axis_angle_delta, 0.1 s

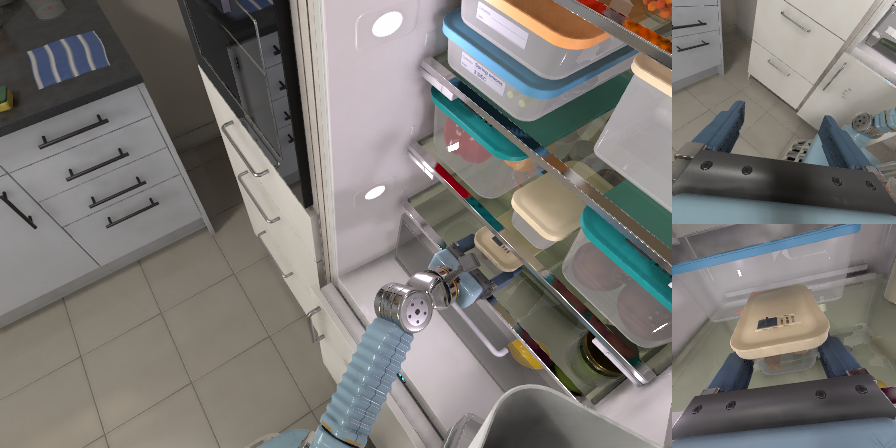R 132 -660 227, 1 -98 -20, -100 -1 0, 76. L 380 303 75, 37 -82 -43, -86 -48 17, 94. Camera -60 -216 938, 48 -28 -83, -53 -84 -3

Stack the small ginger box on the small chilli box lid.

right position: 0.2 2.6 0.4; rotation: 0.00 0.04 -1.00 1.0; gripper: 7.1
left position: 0.0 0.0 0.0
